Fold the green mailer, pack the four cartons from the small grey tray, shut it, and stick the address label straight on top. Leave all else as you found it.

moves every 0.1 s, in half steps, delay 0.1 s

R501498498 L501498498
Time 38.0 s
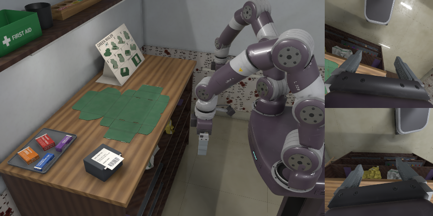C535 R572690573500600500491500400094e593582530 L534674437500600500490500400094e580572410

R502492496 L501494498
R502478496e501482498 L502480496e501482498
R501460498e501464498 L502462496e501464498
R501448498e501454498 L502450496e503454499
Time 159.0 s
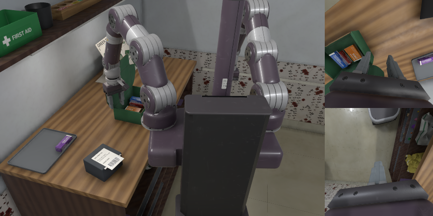C535 R578688548500600500400500504000e583576506 L440693525500600502416501446047e464578494

L391498406496546503500
L386506412496548503500
L381512421497550501500
L377520433499550502500
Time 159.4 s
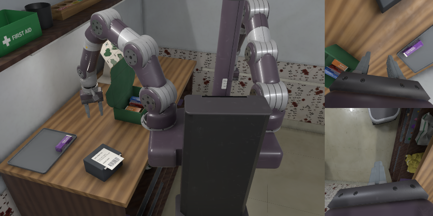C535 R578688548500600500400500504000e583576506 L417694507501600501403501477047e452579483

L374530442498552504500
L371542457498554504500
L371554474499556502500
L400548488501544503500
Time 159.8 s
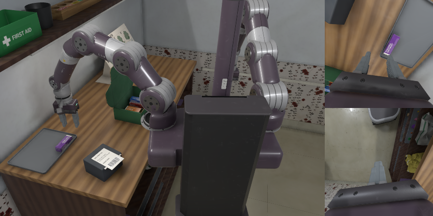C535 R578688548500600500400500504000e583576506 L391701497502600500401502515047e436590477

L449526493500522504500
hold
hold
hold
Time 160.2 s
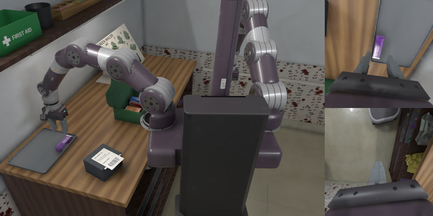C535 R578688548500600500400500504000e583576506 L381706496501600500404501529047e428601476

hold
hold
hold
hold
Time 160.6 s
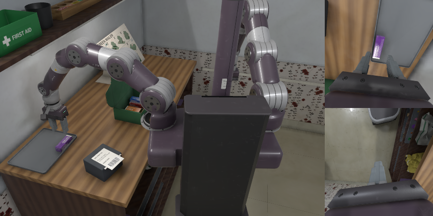C535 R578688548500600500400500504000e583576506 L381706496500600500404500529047e428601476

L503530495500502500500
L501562494500504500500
L501580494
L500576496502502501500
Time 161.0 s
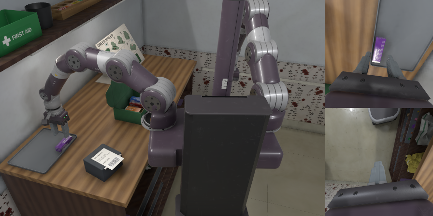C535 R578688548500600500400500504000e583576506 L381715495500600500405501531047e427606477

L502554496
L503526499
L503506499
hold
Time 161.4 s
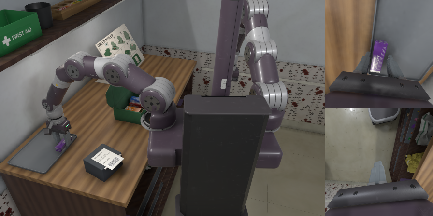C535 R578688548500600500400500504000e583576506 L381725495500600500405500531047e424615477

hold
L501498498500500500460
L501498498500500500460
L501498498500500500466
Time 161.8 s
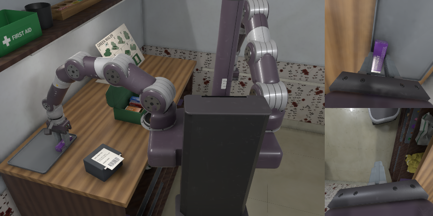C535 R578688548500600500400500504000e583576506 L381725495500600500405500531029e424616477

hold
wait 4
L503486499
L505470498500498500500
L528446499500486500500
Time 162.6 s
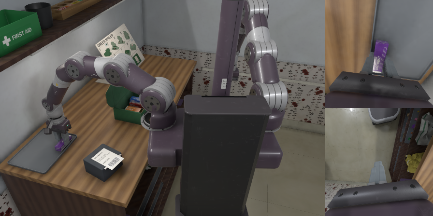C535 R578688548500600500400500504000e583576506 L381723495500600500405500531029e424615477

L556432500500472500500
L590442509500460500500
L618462517501452498500
Re498500499 L630470528499450497500e554434531
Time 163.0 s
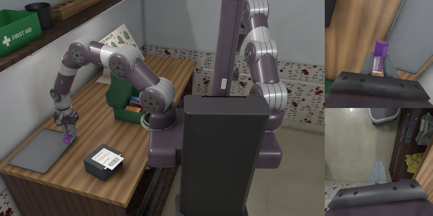C535 R578688548500600500400500504000e583576506 L394712497499600501400499510029e431600478

L629468535499452497500
L625466542499456497500
L622464547501458498500
L619462554501458498500
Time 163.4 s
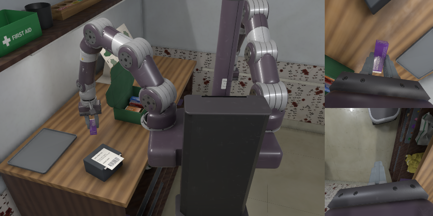C535 R578688548500600500400500504000e583576506 L420706505499600500403499476029e444587485

L616462564502458496500
L611466573502458496500
L604470580501456498500
L594476591501452498500
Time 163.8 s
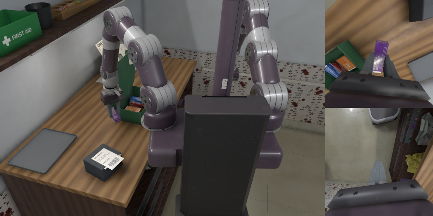C535 R578688548500600500400500504000e583576506 L443699519499600500415499448029e460579493

L582484602502448496500
L562496614502444496500
L542510622503442499500
L517532622503442499500
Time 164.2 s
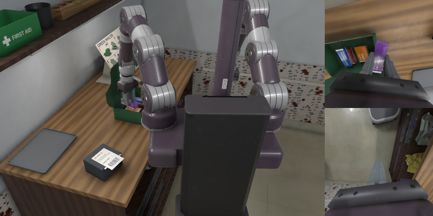C535 R578688548500600500400500504000e583576506 L458697541499600499440499420029e472581503

L495554611503446499500
L489588571503466499500
L495608531504486500500
L499584506
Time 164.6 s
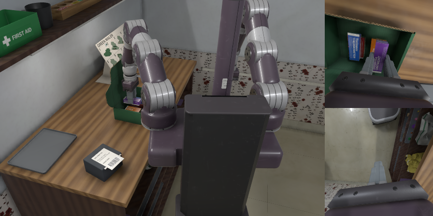C535 R578688548500600500400500504000e583576505 L458711559500600498467498405029e473597516

L501542498504500502500
L502512496
hold
hold
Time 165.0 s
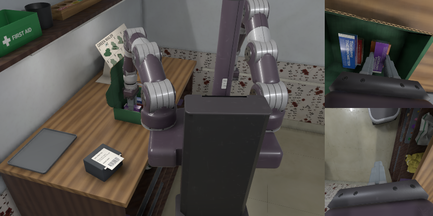C535 R578688548500600500400500504000e583575505 L458720560500600500468500405029e472607520

hold
hold
L501498498500500500514
hold
hold
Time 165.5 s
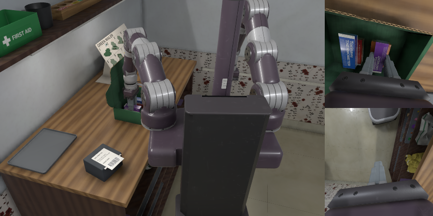C535 R578688548500600500400500504000e583576505 L458720560500600500468500405041e472607520

hold
L501490498
L501444498
L507400495500504500460
L530406482500526500460
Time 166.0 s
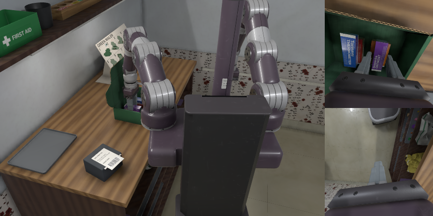C535 R578688548500600500400500504000e583576505 L458716560500600500468500405043e472603518

L558436467500552500471
L573460460498566499500
L577466457498570499500
L577468457498572499500
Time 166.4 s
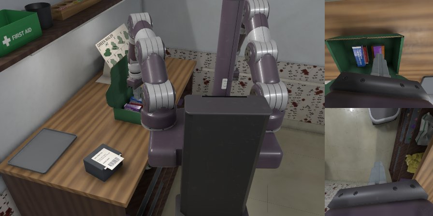C535 R578688548500600500400500504000e583576506 L468701555499600501441500419000e479589512

L577468457498572499500
L578468455498572499500
L578468455498572499500
L578468455498572499500
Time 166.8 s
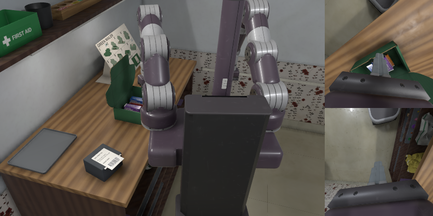C535 R578688548500600500400500504000e583576506 L484695546499600501409500459000e488580506

L572470459498568499500
L546480473498544499500
hold
hold
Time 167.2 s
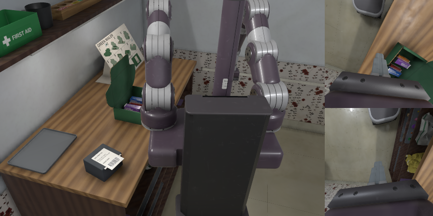C535 R578688548500600500400500504000e583576506 L497689539499600501400499502000e496574500

hold
hold
L502498496
hold
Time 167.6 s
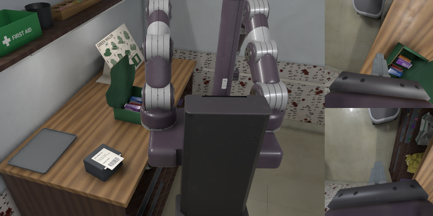C535 R578688548500600500400500504000e583576506 L497689539500600500400500503000e496574500

hold
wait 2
L499500497
L499500497
hold
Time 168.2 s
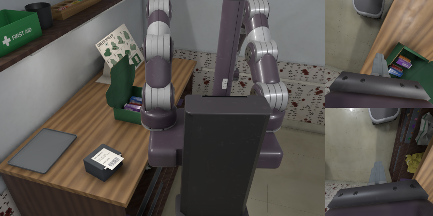C535 R578688548500600500400500504000e583576506 L497689539500600500400500503000e496574500

hold
B500499502
B502496507
B505492515
B507487524
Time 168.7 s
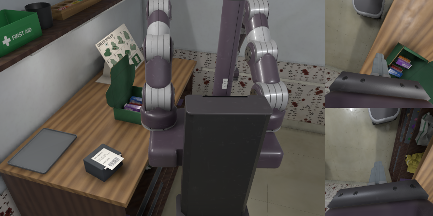C535 R578688548500600500400500503000e583576506 L497689539500600500400500502000e496574500

B509483532
B512479540
B514475547
B516472554
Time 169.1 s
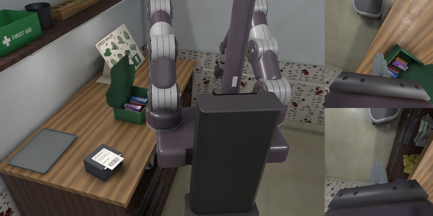C535 R574688554500600500400500494000e583576513 L495689538500600500400500493000e497574499

B518469560
B521466567
B522463572
B524461576
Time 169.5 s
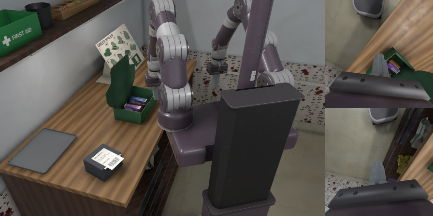C535 R566688566500600500403500477000e582576527 L490689536500600500403500476000e499574498

B525459579
B526458582
B526457585
B527456586
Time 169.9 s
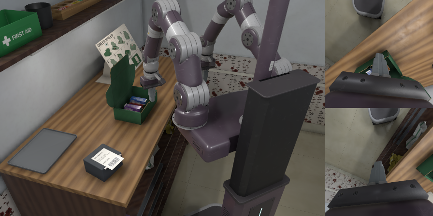C535 R552688578500600500411500455000e576576544 L485689532500600500411500454000e503574497

B527455587
B527456586
B527457585
B526458583
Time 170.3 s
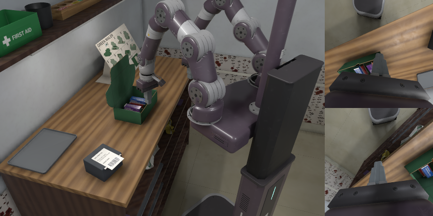C535 R534688588500600500425500434000e566576561 L481689526500600500425500434000e506574497

B525459580
B524461576
B522463571
B520466567
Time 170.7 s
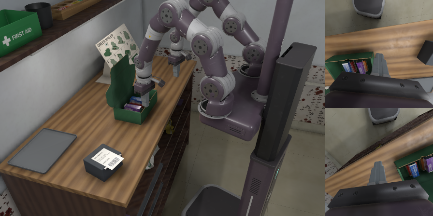C535 R515688593500600500442500419000e553576574 L478689521500600500443500418000e510574498

B518469561
B517472554
B514475547
B512479540
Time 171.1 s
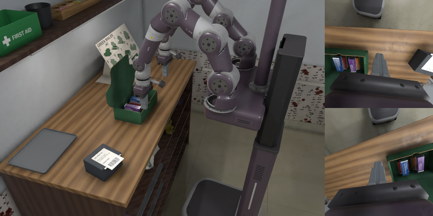C535 R500688593500600500458500409000e541576581 L477689516500600500458500409000e512574499

B509483532
B507487524
B505491516
B502496508
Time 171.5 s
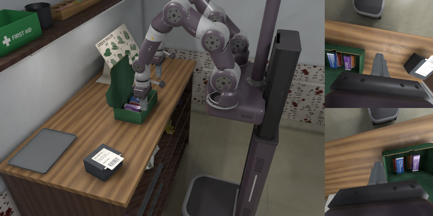C535 R492688593500600500467500406000e534576585 L477689513500600500468500405000e513574500

hold
hold
hold
hold
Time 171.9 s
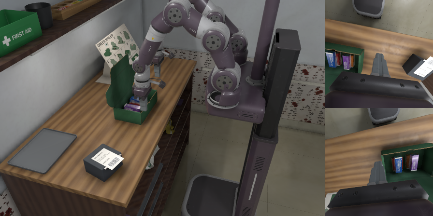C535 R491688592500600500468500405000e533576585 L477689512500600500469500405000e514574500

hold
R487494529498474512500 L473470542502500508500
R470490557496448525500 L448438581505500516500
R453488575496438529500 L441416602507502522500
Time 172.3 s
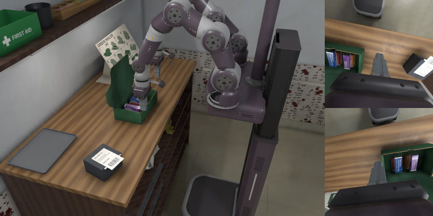C535 R490688594497600500474499403000e533575586 L474688515498600501469500405000e514573501

R440488584496442529500 L446412602509502525500
R417488583497452523500 L444412602509502525500
R398488577498464517500 L439416601508502523500
R386488571498474512500 L433424600508502518500
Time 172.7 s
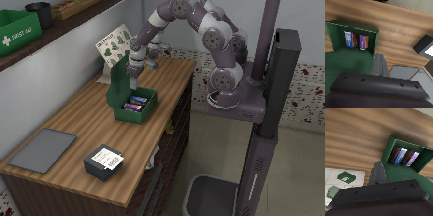C535 R477685611479597491516494401000e533579598 L463670536481598506468499405000e520569507

R391490564499482511500 L427432599508500515500
R432494539501490507500 L423438602506500514500
R475496514 L429444596505500512500
L457464559
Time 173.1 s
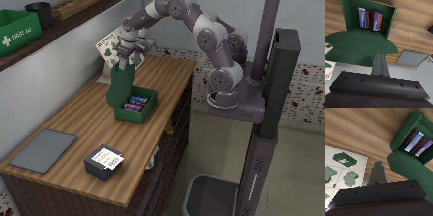C535 R457684623475596486530494405000e526594605 L447656558471595510468500405000e517573515

L486486518503502504500
hold
hold
L501500498
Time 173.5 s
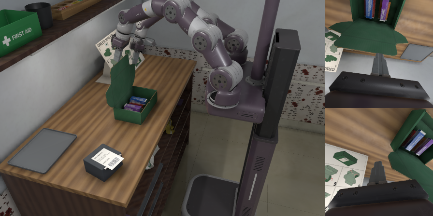C535 R456683624474596487530495405000e526594605 L442651566468594511467500406000e514577519

hold
hold
R504498497
hold
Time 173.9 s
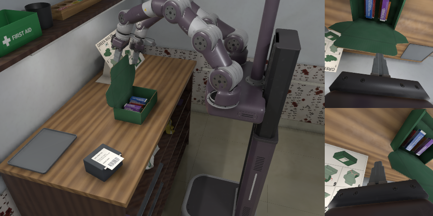C535 R456684624474596487530495405000e526595605 L442651566468594511467500406000e514577519

hold
R502498496 L502496496
R500498496 L500496496
hold
